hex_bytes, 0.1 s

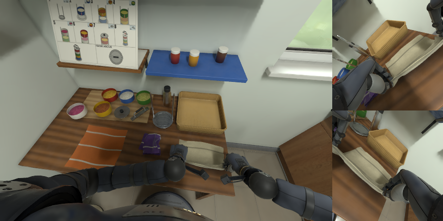R 286 653 167, 1 100 -1, 2 1 100, 0, tips 15 40 126, 22 52 126, 4 48 126, -12 47 122, -28 49 110. L 73 653 205, 0 100 -1, -29 -1 -96, 0, tips 15 -36 125, 22 -50 125, 4 -49 126, -13 -46 122, -27 -49 110. Base. Head 8 52. Camera 751, 0 79 62, 100 0 0

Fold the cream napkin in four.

7DB88C801800800800FFF8008008008008008008008008008008008008008008007ED768802800800800FFF800800800800800800800800800800800800800800800800800800800800
